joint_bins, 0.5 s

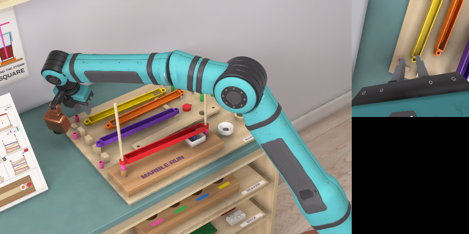R joints -30 29 71 -21 82 -84, 856 368 72, 16 -32 -93, -89 -45 1, 28. Camera -530 1051 1209, 63 -48 -62, -63 -77 -4

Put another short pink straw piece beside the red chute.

128 133 121 123 128 123 65
